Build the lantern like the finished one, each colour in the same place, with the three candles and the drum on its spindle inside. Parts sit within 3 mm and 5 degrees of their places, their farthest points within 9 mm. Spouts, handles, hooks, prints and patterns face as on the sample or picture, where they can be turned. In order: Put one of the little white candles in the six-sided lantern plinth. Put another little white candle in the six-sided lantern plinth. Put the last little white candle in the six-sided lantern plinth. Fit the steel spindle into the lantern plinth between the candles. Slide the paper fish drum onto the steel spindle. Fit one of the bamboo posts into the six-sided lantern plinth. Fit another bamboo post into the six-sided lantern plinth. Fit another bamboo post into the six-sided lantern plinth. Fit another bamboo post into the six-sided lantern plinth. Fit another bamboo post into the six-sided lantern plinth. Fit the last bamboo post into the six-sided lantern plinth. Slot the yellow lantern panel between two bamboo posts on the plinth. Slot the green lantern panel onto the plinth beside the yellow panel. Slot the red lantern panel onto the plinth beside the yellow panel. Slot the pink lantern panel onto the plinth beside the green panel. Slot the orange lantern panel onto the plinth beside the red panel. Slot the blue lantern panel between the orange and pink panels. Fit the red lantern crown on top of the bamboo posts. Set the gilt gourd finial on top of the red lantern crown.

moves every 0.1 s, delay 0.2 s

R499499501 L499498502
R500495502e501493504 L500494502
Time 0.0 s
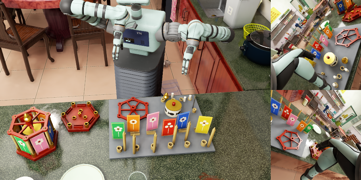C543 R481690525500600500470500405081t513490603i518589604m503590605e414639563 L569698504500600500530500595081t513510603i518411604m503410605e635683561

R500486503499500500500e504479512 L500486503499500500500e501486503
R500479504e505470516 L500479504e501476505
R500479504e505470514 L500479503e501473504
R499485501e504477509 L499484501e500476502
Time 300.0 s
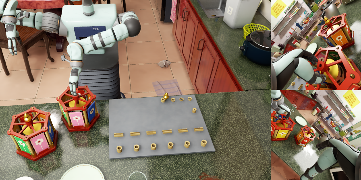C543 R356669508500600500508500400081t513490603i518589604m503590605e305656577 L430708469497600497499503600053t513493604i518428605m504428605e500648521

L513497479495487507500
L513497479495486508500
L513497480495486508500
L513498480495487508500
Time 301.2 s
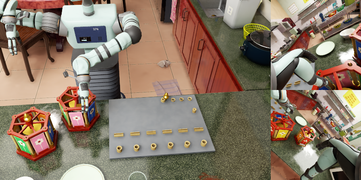C543 R356669508500600500508500400081t513490603i518589604m503590605e305656577 L439715447482596480460512591063t513498604i518423605m504423605e499657518

L500513500
L499513499
L499512500
L499510501
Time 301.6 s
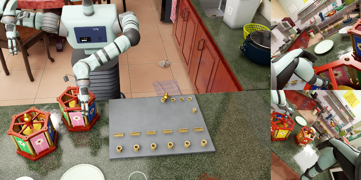C543 R356669508500600500508500400081t513490603i518589604m503590605e305657577 L438722447482596479460512591063t513498604i518423605m504423605e498661517

L500505501
hold
L501499501
hold
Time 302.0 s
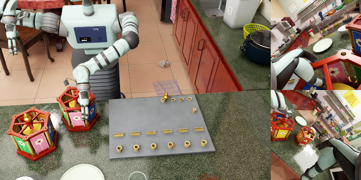C543 R356669508500600500508500400081t513490603i518589604m503590605e305657577 L438725447482596479460512591063t513498604i518423605m504423605e497663516

hold
L501498502
L500498503
L500498504
L500498504
hold
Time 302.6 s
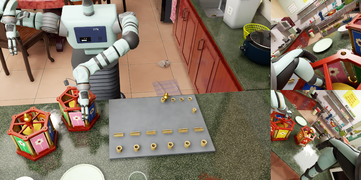C543 R356669508500600500508500400081t513490603i518589604m503590605e305657577 L438725447482596479460512591063t513498604i518423605m504423605e497663516

L501498503
hold
L500498502
L500498502
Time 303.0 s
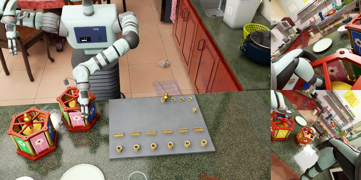C543 R356669508500600500508500400081t513490603i518589604m503590605e305657577 L438725448482596479460512591063t513498604i518423605m504423605e497663516

L501498503t499501500
hold
Lt499502500
hold
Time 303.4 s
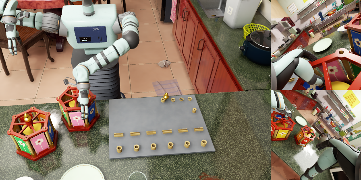C543 R356669508500600500508500400081t513490603i518589604m503590605e305657577 L437725448481596479460512591063t513498604i518423605m504423605e497662516

hold
L501499500
hold
L502498500
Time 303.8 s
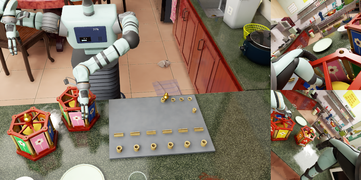C543 R356669508500600500508500400081t513490603i518589604m503590605e305657577 L437725448482596479460512591064t512499604i518423605m504423605e497663516

L503497499t500499500
L503491500
L503484502
L503480504
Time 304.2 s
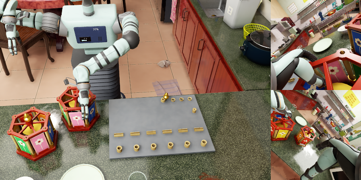C543 R356669508500600500508500400081t513490603i518589604m503590605e305657577 L438724448482596479460512591064t512499604i518423605m504423605e498662516

L503479504
L503479503
L503480503
L503481502501500501500e501490503
